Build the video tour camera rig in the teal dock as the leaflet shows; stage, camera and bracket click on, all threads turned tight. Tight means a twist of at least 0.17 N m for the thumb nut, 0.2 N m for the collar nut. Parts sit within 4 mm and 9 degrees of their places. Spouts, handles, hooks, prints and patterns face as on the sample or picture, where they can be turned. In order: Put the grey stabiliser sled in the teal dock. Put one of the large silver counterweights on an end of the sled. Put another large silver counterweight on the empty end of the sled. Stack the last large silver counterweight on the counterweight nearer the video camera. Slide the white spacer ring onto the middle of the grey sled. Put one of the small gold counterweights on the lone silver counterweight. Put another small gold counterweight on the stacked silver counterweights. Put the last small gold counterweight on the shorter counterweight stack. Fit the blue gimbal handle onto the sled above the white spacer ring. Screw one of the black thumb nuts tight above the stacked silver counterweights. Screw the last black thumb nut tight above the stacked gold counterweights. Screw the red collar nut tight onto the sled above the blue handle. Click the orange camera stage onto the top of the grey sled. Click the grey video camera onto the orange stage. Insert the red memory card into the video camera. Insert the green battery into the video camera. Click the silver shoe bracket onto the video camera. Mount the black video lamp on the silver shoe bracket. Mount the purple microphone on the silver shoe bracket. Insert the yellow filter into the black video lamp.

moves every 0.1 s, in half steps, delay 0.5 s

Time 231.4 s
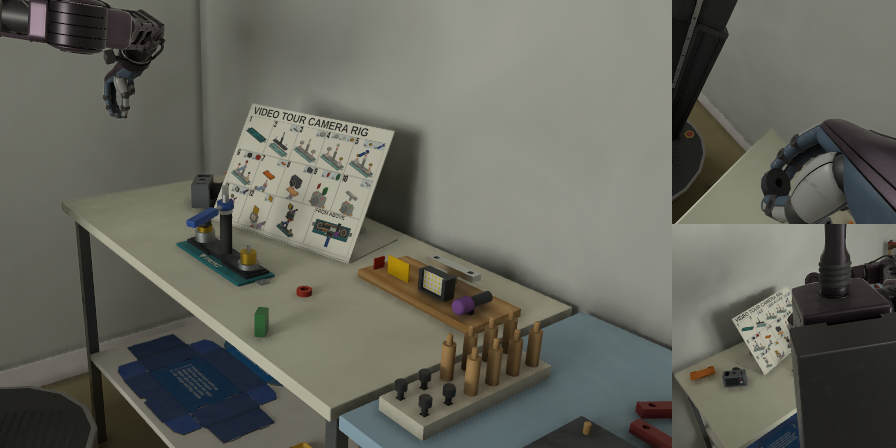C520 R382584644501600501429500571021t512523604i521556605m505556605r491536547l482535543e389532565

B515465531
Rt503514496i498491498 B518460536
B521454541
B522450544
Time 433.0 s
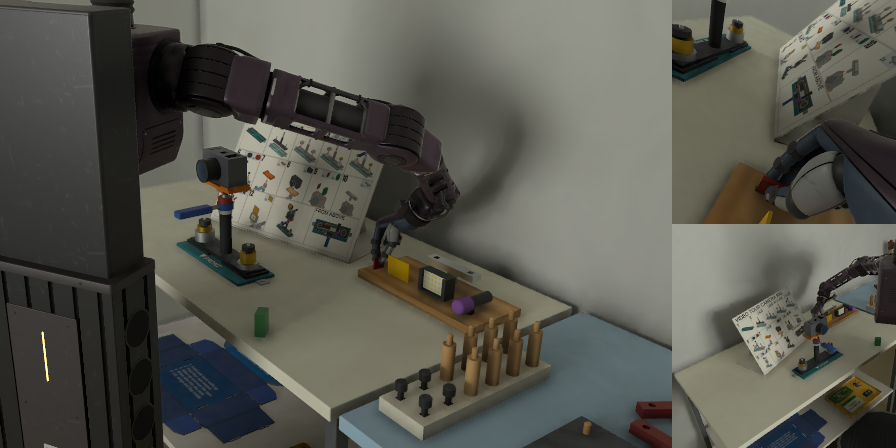C520 R522650611475596485447500585002t513531604i520545605m506547605r492534556l483533550e520571552

Rr500500498l501500498
hold
Rr500500498l500500498
R497494499
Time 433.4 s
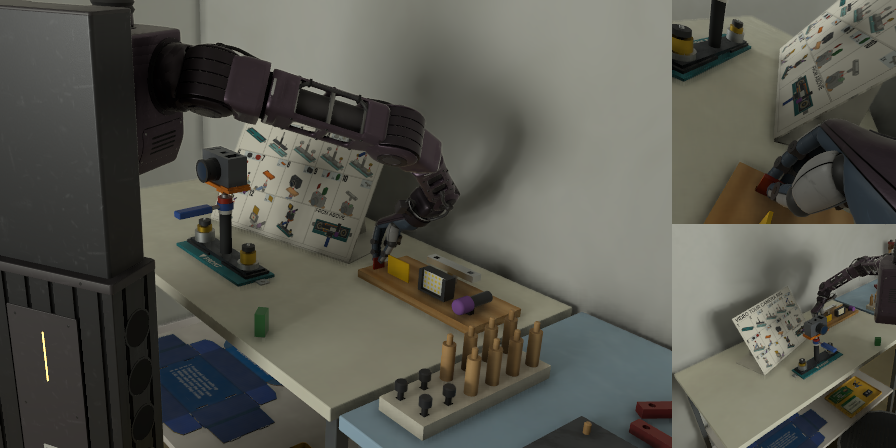C520 R522650611475596485447500585000t513534604i519545605m505546605r492534552l482533547e520571552

R497490499
R498486501r500501498l500501499
R500486500
R500484500
R497476499
R496462500r499501499l500501499
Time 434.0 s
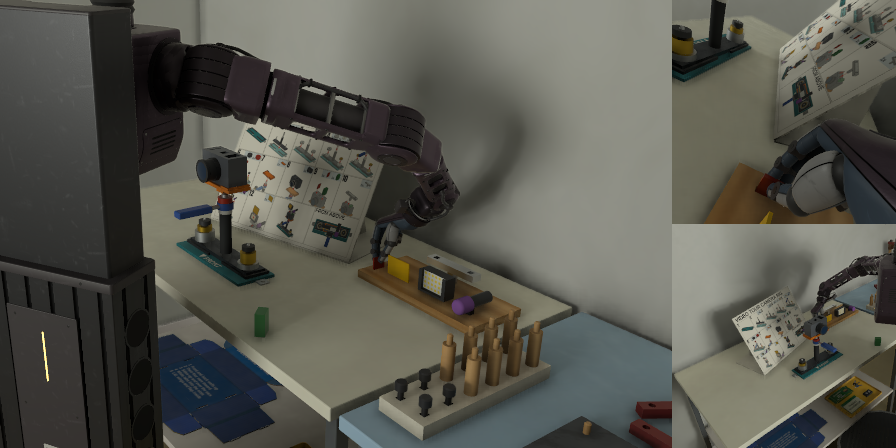C520 R522650611475596485447500585000t513534604i519545605m506546605r492534550l482533545e520571552

R485440502
R465420507
R442412512
R420416518500498500500
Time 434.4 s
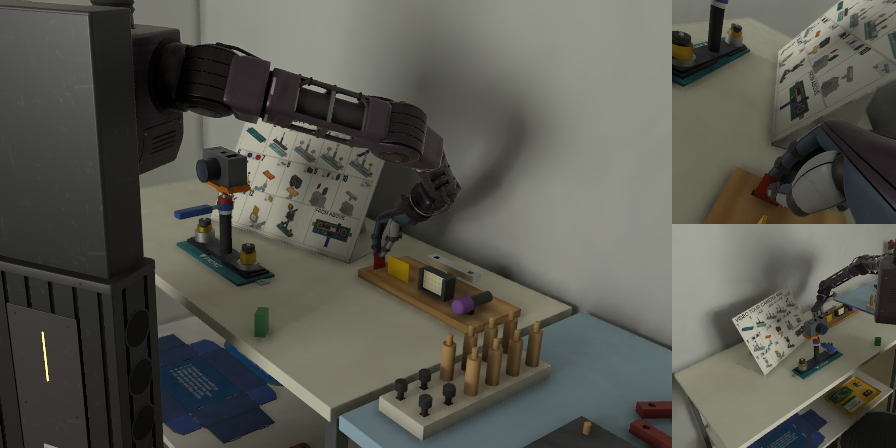C520 R522647611475596485447500585000t513534604i519545605m506546605r492534548l482534544e521570551

R406426522
R401432525498496501500e503468498
R400434523499496503500e502470508
R400434523501496502500
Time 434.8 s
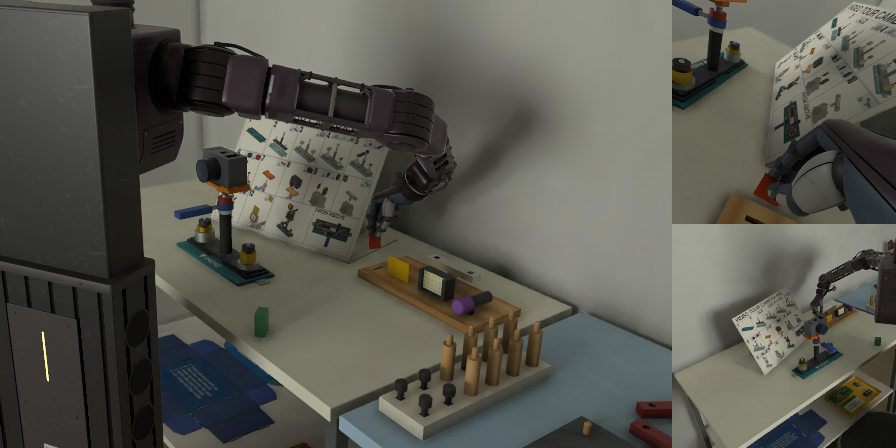C520 R518634612475596485447500585000t513534604i519545605m506546605r491535548l482535543e523564546

R400434523501496502500
R398434524
R398434524
R398436524500496500500
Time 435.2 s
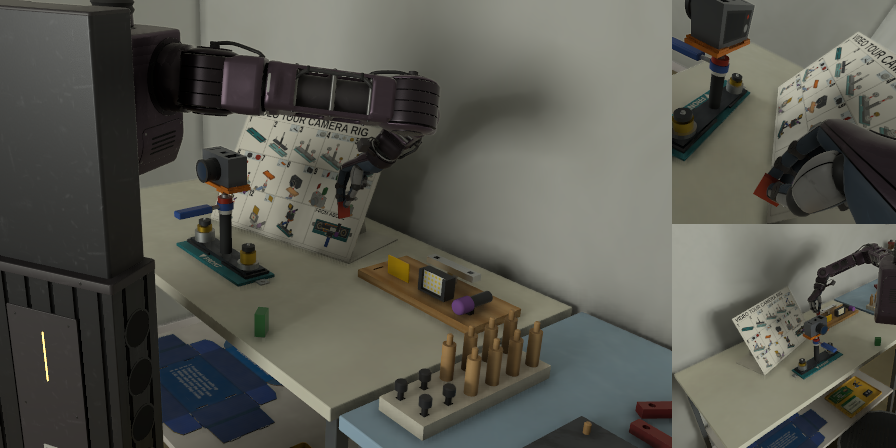C520 R500620617476596484446500584000t513534604i519545605m506546605r491535548l482535543e524557543

R400436523e489464556
R400434523499496503500t501514494i499494498m499491495r500501499e484458563
R400436523
R397438522501496502500
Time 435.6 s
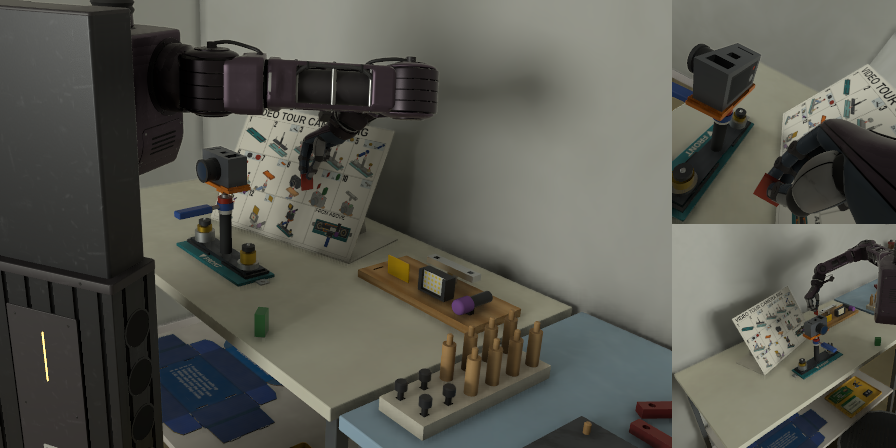C520 R481607621476596484444500583000t513534604i519545605m506546605r491535548l482535543e524552547

R395446523
R391458524500496500500e456460582
R404482523500496500500e455470576
R432518515500496500500
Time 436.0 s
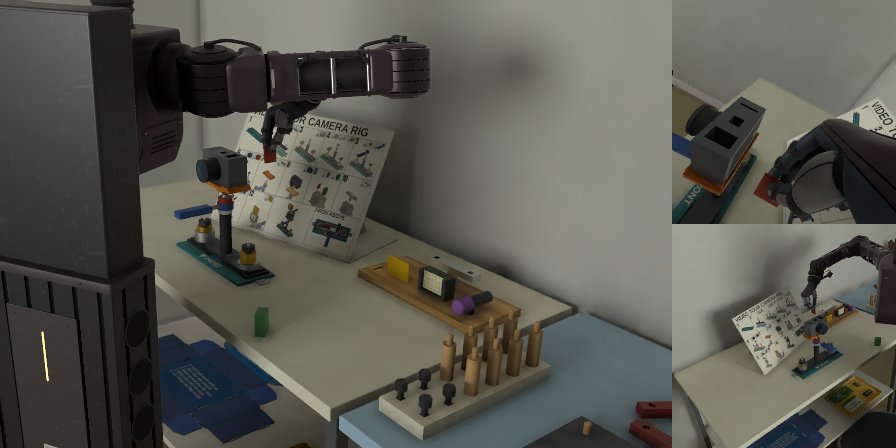C520 R461594626476596483442500581000t513534604i519546605m506545605r491536547l482535543e522545558

R466532506
R487522501501498502500
hold
R497500499
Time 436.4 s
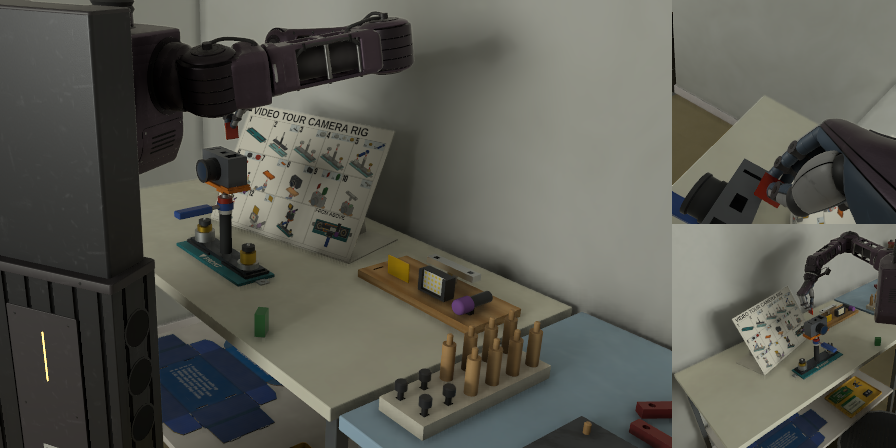C520 R441585631477596483440500580000t513534604i519546605m506545605r491536547l482535543e516538574

hold
R497502499
R497506499497498502500
R497512502496494505500
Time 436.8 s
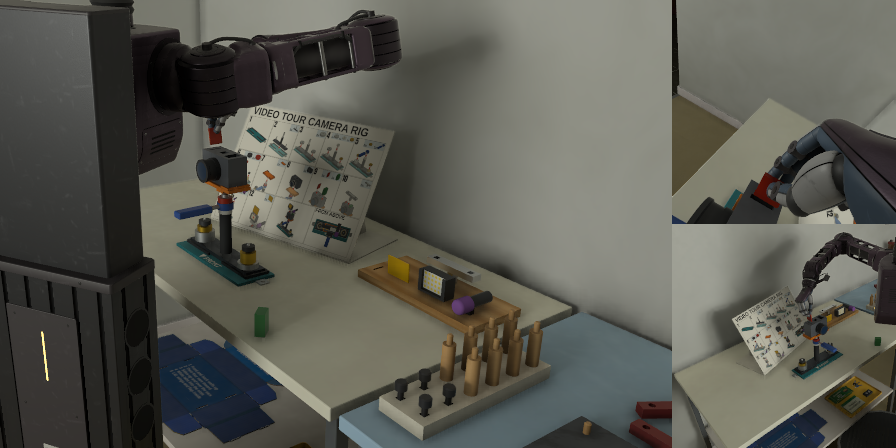C520 R435589633477596482438499579000t513534604i519546605m506545605r491536547l482535543e511537581

R497516502
R498516501498498501500
hold
hold
hold
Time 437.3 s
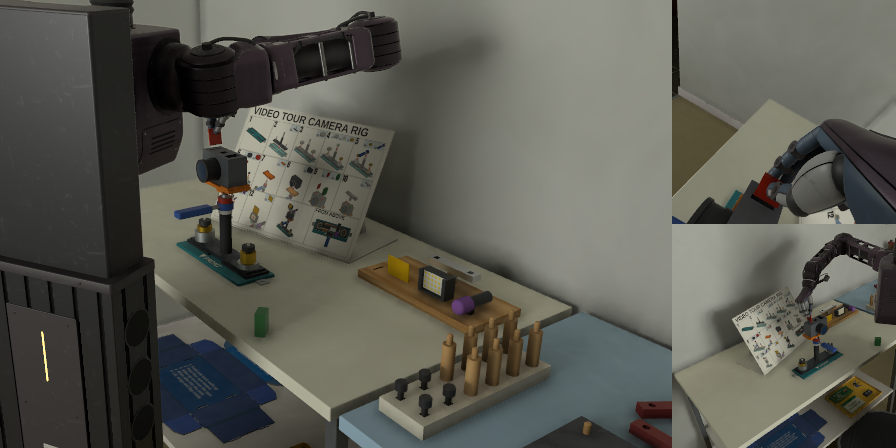C520 R435590633476595482438499578000t513534604i519546605m506545605r491536547l482535543e511538582

R497514499t502523489i498488495m498487493r500500501
R497526499t504532480i496483491m498482488
R497530499t504533480i496483491
R498528497m497482488r500500499
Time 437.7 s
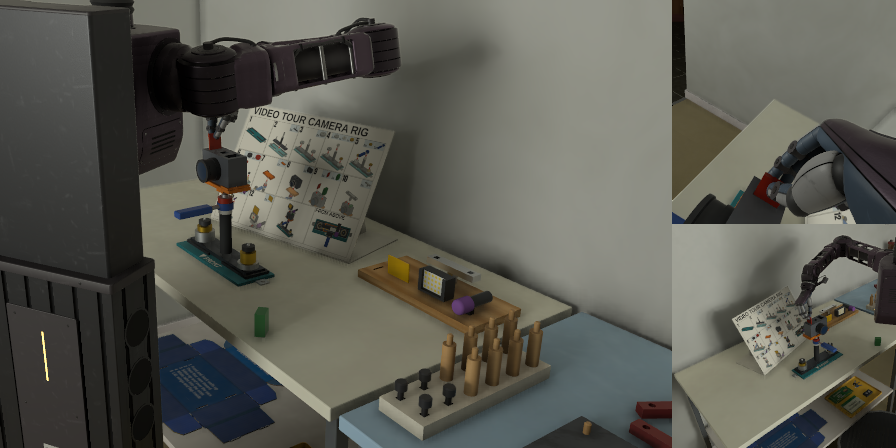C520 R435592633475595480436500577000t513534604i519546605m506545605r491536547l482535543e511541582

R496524498t503533479i494484492m498483489
R497518499
hold
hold
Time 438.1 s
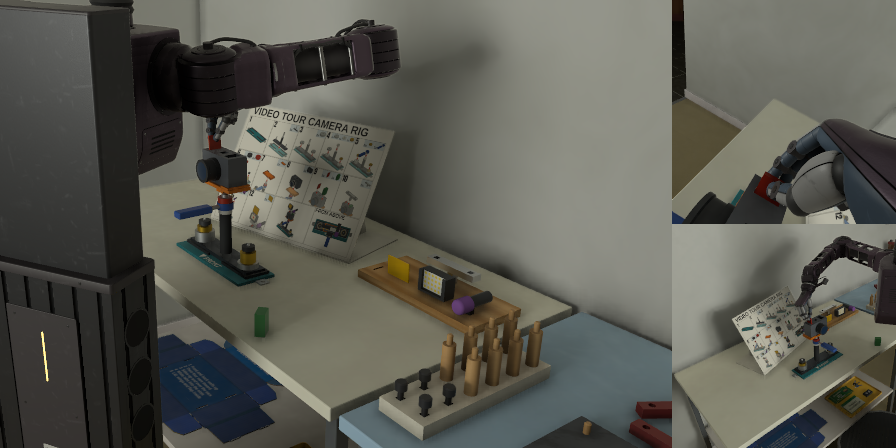C520 R435594633475595480436499577000t514535603i521545605m507545604r491536548l482535543e511542582

hold
R496512500
R496514500
hold
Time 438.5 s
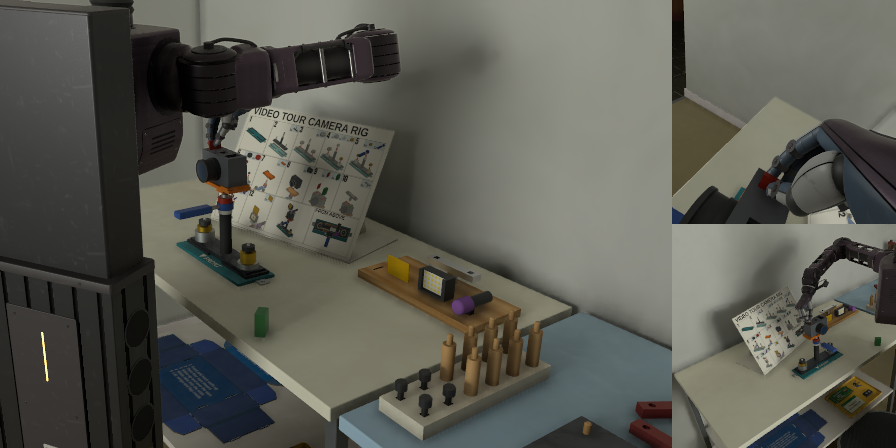C520 R435596633475595480436499577000t514534604i521545605m505544604r491536547l482535543e511543583

hold
hold
R497506502
R497502502t503527486i496488495m499487493
Rt501510497i498496499m499495498
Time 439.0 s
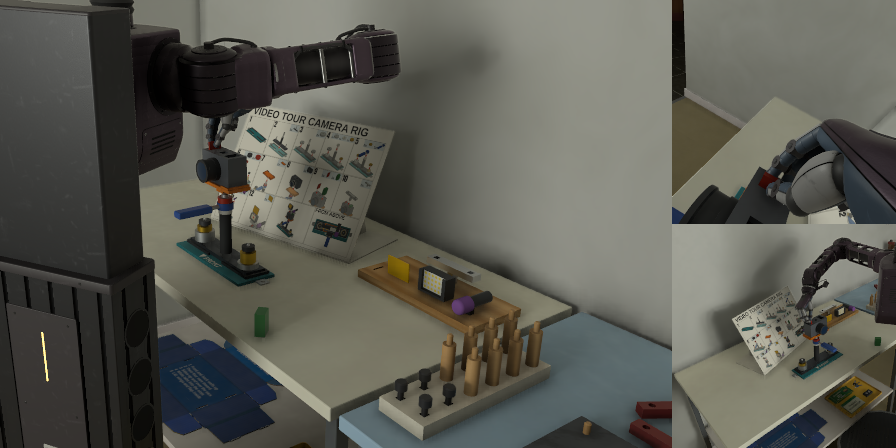C520 R435597633475595480436499577000t514534604i521544605m505544604r492536547l482535543e511543583

R496502500t500499500i500501500m500501500
Rt500497500i500503500m501503500
Rt500496500i501506500m501505500
R497502499t500494500i500508500m501508501r500500503l500500502
Rt499494499i499506500m500510501r500499503l500499503
Rt499497500i498503500m500510502r500498506l501498505
R497498499m500509502r500499503l500499503
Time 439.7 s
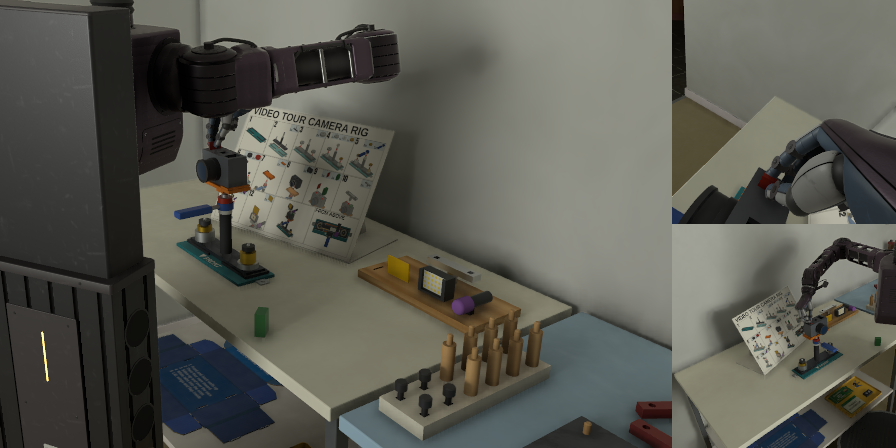C520 R435597633475595480436500577000t514532604i521545605m505544604r492536547l482535543e511543583

R497486499r500500503l500500503
R499472498500498500500t500499500i500501500m500507502r500500502l500500501e501482495
R502460485500488500500t500499500m500499500l501499502e506480487
R508456470502478499500t500497500i500503500m500498500r500500502l500500501
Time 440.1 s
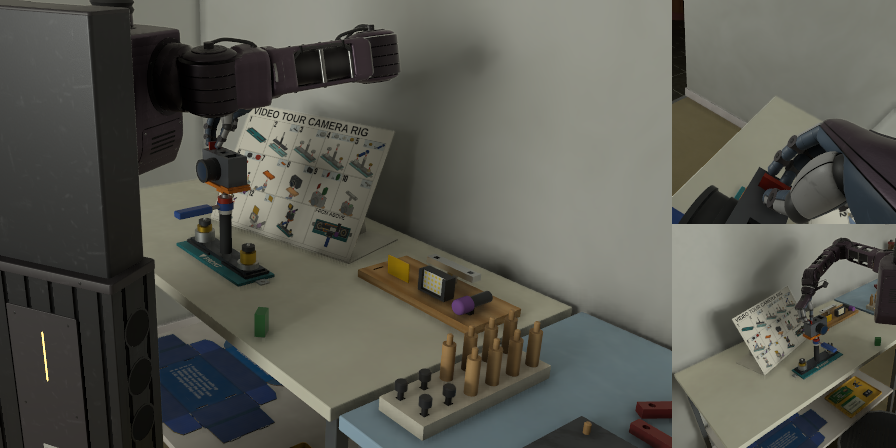C520 R435597633475595480436500577012t513527604i522552605m505550604r492535549l482534544e511543583

R512468458503468498500l500500501
R515484451504464495500t500496500i500504500m500501499r500500501l500500501
R515496447504460495500m500501500
R514500445505460497500t500496500i500504500m500503500
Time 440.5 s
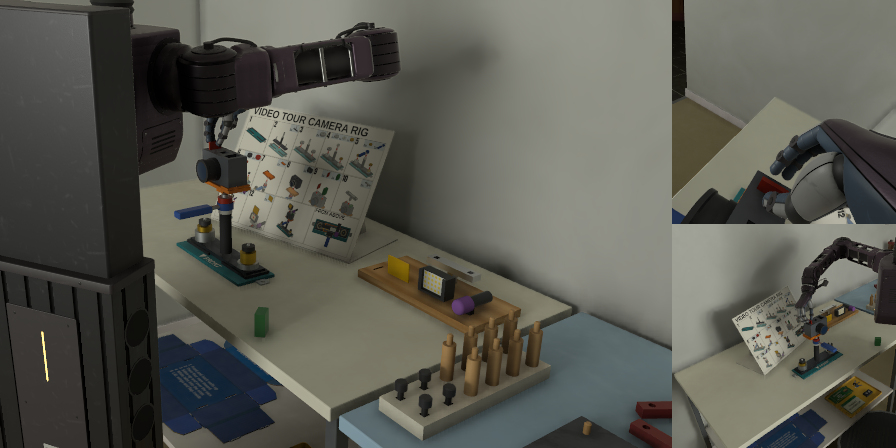C520 R435594633475595479436500577018t513525604i520553605m505559606r492534553l482533548e511542582

R516500446505460497500
R515500444505460497500t500497500i500504500m500504500
R516500446503460498500
R515500444503460498500t500496500i500503500m500504500e512502477
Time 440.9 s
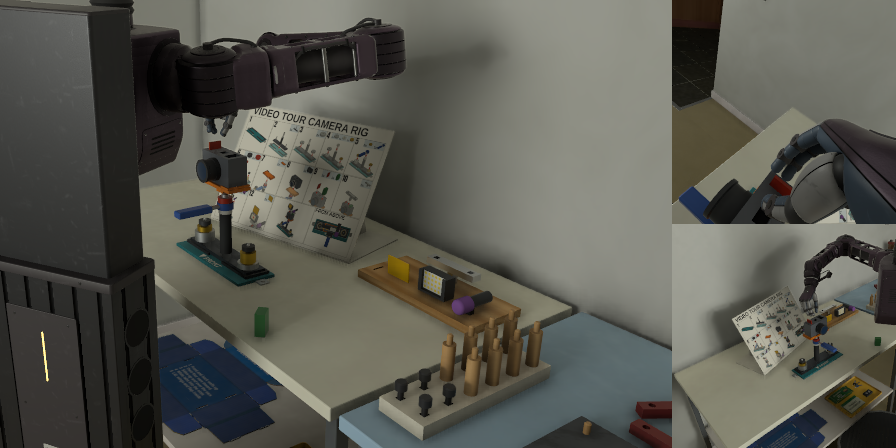C520 R437588626481595477422499563022t512522604i520556605m505557605r492534555l482533550e514541578

R515500447505460497500m500502500
R515500444505460497500t500496500i500503500m500503500
R516502446504460500500
R516504446504460500500t500496500i500504500m500504500
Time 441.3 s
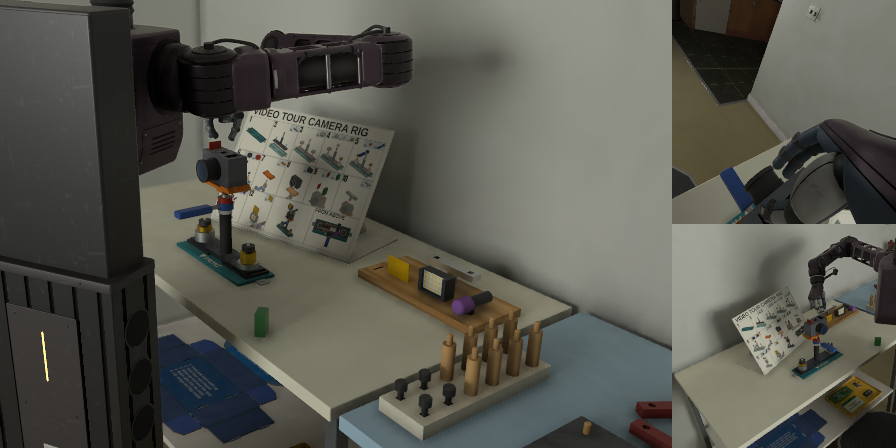C520 R441588615489597477408499540029t512519604i520560605m505560605r492534555l482533550e517544573

R516506446504460500500
R515506447504460500500t500497500i500503500m500503500
R513514452504464500500
R510518462503472501500
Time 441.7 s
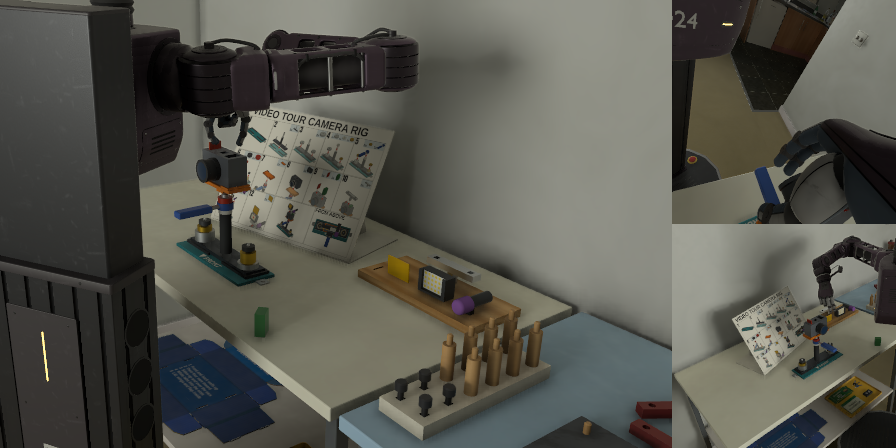C520 R445588604497598478401500513036t512515604i520563605m505564605r492534555l482533550e519544569

R505514478503484501500
R500506493500494500500
hold
hold
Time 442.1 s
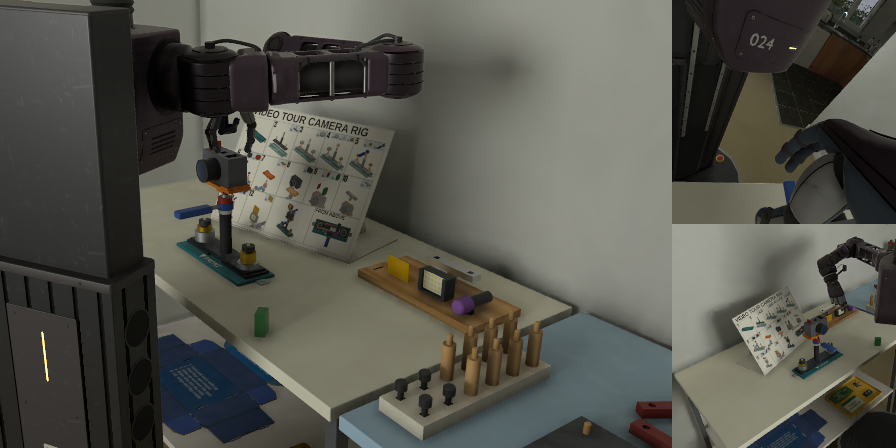C520 R449589593502598482401500486043t512512604i520567605m506568605r492534555l482533550e520546565

hold
R497496499e502492496
R497484499e502478496
R497466499e502464496
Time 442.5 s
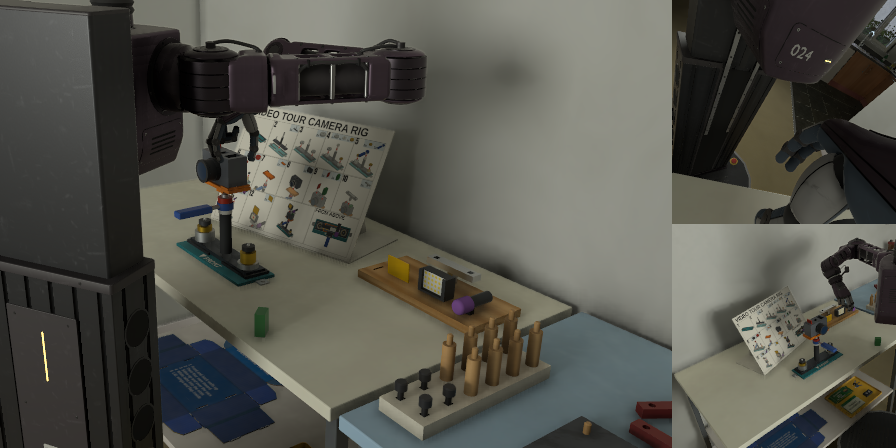C520 R450592588504599484404500473045t512511604i520568605m506568605r492534555l482533550e521548563

R497452499e500450500
R497440499e501444497
R497444499e501450497
R498454501e502460496
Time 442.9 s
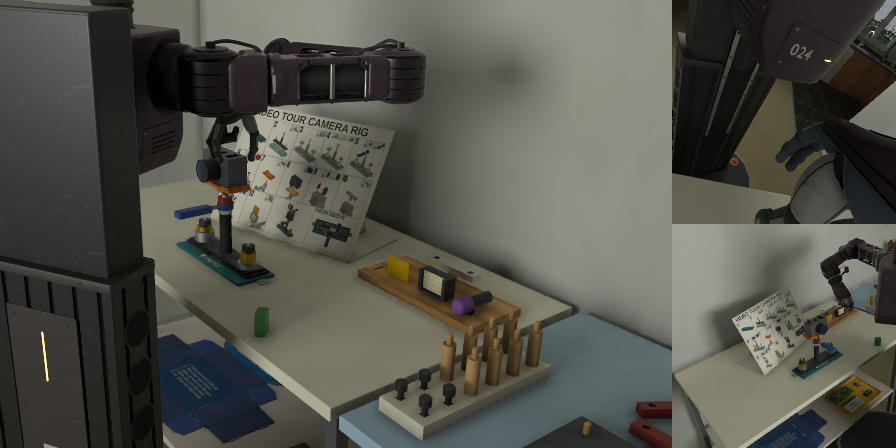C520 R450592588504599484404499473045t512511604i520568605m506568605r492534555l482533550e521548563

R498460501e500462500
R498458501e500456500
R497458499e500454500
R497466499e502460496
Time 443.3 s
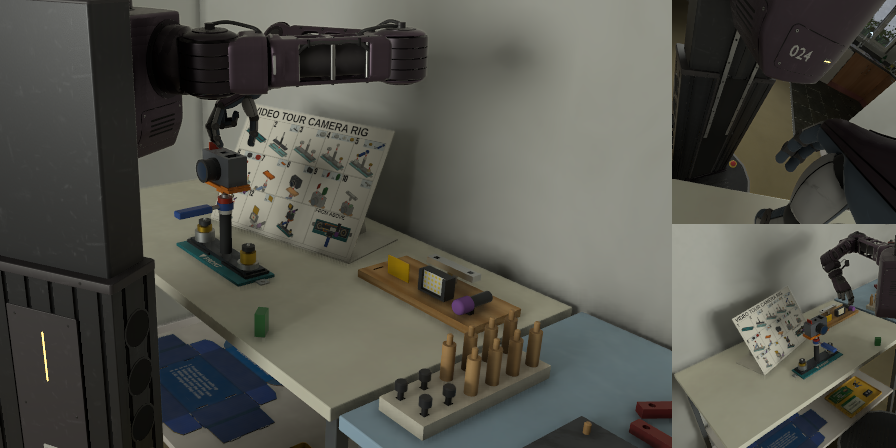C520 R450583588504599484404500473045t512511604i520568605m506568605r492534555l482533550e521539563

R497482499
hold
hold
hold
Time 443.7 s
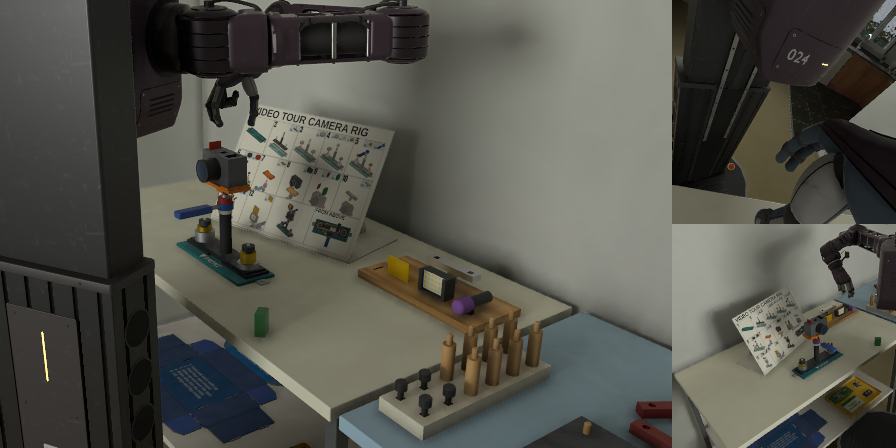C520 R450574588504599484404500473045t512511604i520568605m506568605r492534555l482533550e521530563

hold
R499494491502494499500
R505494481503486501500
R510522466503476501500e503496486
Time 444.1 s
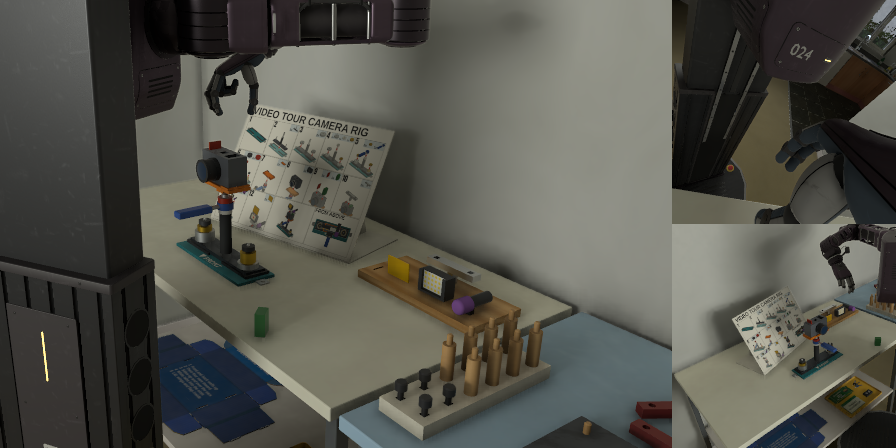C520 R450570588504599484404499473045t512511604i520568605m506568605r492534555l482533550e521525563

R513556455504468502500e506512483
R516578449505464501500
R516582446505462501500e502530485
R516582446504462502500e503522486
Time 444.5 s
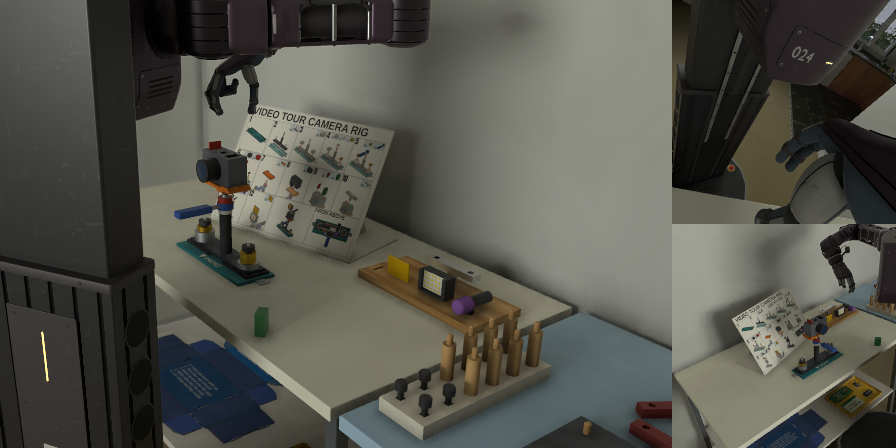C520 R451569587505599485404500471045t512511604i520568605m506568605r492534555l482533550e521525563

R516582449504462502500e501528490
R516582449504460502500e501536490
R517582448505460504500e499540487
R517582448505462504500
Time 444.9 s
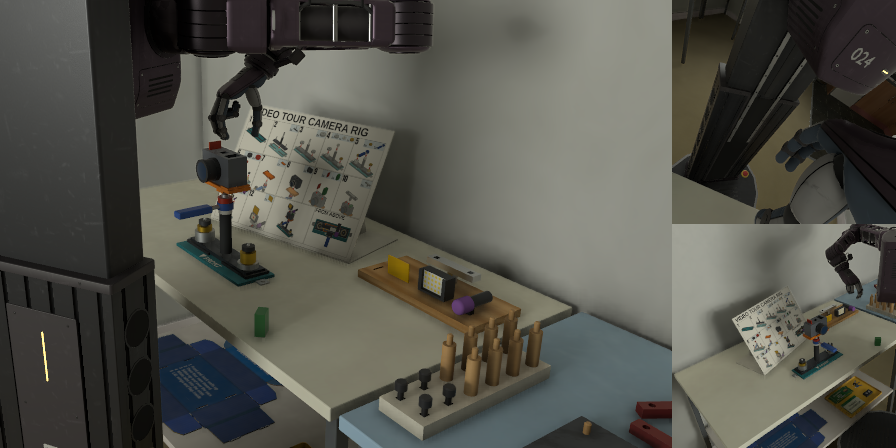C520 R454581579506599489413500451045t512511604i520568605m506568605r492534555l482533550e522528559

R517582448504462502500
R517582448504462502500
R517582448502462503500
R516584449503462505500
